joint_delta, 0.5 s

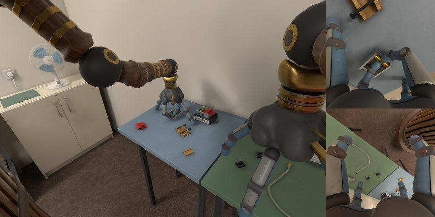R joints 92 54 -116 125 46 -92 -49, 443 -346 199, 0 0 -100, 0 100 0, 195, tips 0 -110 179, 109 0 179, 0 109 179, -109 0 179. L joints -50 36 85 72 -36 -77 -18, 654 211 10, 1 0 -100, -99 -12 -1, 7, tips 0 13 163, 135 0 167, 0 -13 164, -132 0 168. Torso joints 618. Camera 136 -396 529, 52 69 -50, 76 -64 -10

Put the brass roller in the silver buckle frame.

L459486525535515487498493t500498499i504500497m500504497r500500500
